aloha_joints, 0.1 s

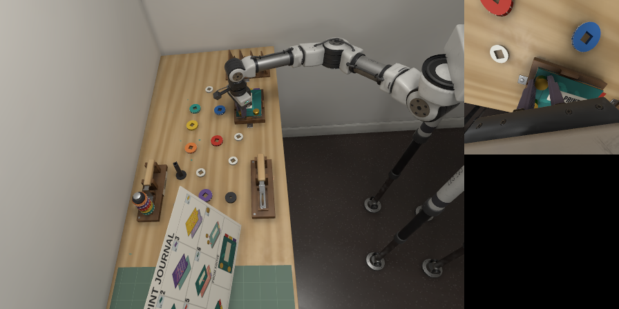R joints 47 83 -84 74 81 -94 164, 845 -111 51, -1 -2 -100, 68 -74 1, 25. Torso joints 618. Base. Camera 606 703 1008, 20 -52 -83, -97 -20 -12
[0.818, 1.446, -1.471, 1.294, 1.413, -1.649, 2.864, 0.22, 0.618, 0.000, 0.000, 0.000]

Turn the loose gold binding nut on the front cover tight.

[0.818, 1.446, -1.471, 1.295, 1.413, -1.650, 2.864, 0.32, 0.618, 0.000, 0.000, 0.000]
